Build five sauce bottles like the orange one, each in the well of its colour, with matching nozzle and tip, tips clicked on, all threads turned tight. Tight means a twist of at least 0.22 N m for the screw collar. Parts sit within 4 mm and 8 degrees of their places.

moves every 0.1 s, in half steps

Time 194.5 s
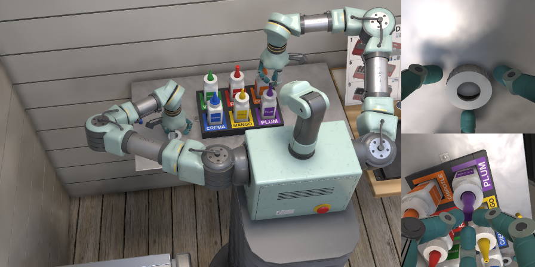C555 R553819530500600500434500425009t500487647i511507647m489506647e623753520 L469872512500600500419500559061t500539647i533480647m466480647e420798462

R503510497t500505500i495497500m505497500
R503516497t500506500i495497500m506497500
R503522497t500506500i495497500m505497500
R503524497t500504498i495497497m506497497
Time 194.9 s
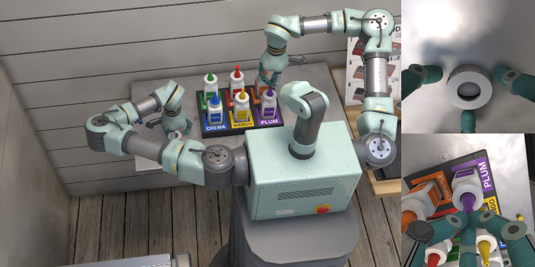C555 R553821530500600500434500425000t500493648i507504648m493504648e623754520 L469872512500600500419500559061t500539647i533480647m466480647e420798462

R504530498t500516491i480488486m520488486
R504530498500502500500t500525483i468481473m532481472
R504528498t500530479i464479466m536479465
hold
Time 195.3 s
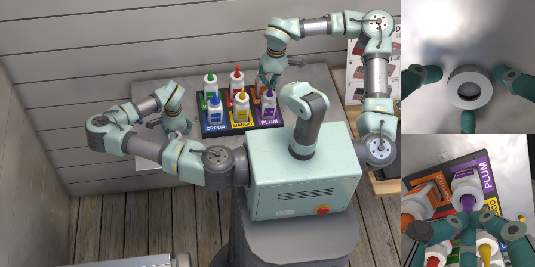C555 R553823530499600501433500425000t500493647i507504648m494504648e623756521 L469872512500600500419500559061t500539647i533480647m466480647e420798462

R504520498i464479465
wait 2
R504500498t500526482i467481470m533481470 Lt500494500i495503500m504503500
R504482498t500510491i483490485m517490485
R510464498t500491499i505502497m495502497 L503498500500502500500t500494500i495503500m504503500
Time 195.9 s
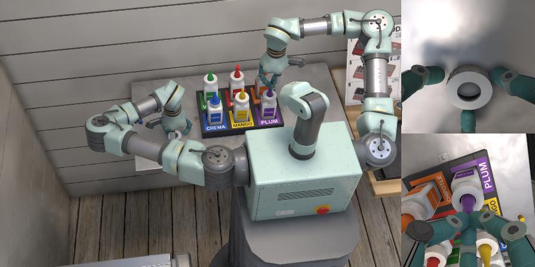C555 R553823530500600500433500426000t500493646i507504647m494504647e623755521 L469872512500600500419500559054t500534647i530482647m469482647e420798462

R517450496500504500500t500485500i513507499m487507499 Lt500494500i495503500m505502500
R537458490502510501500t500485501i514509501m486509501 Lt500494500i495503500m505502500
R560482485503518500500t500491501i510506502 L501492496t500499500i499501500m505502500
R588514483503526500500m496503501 L503480497m504503500
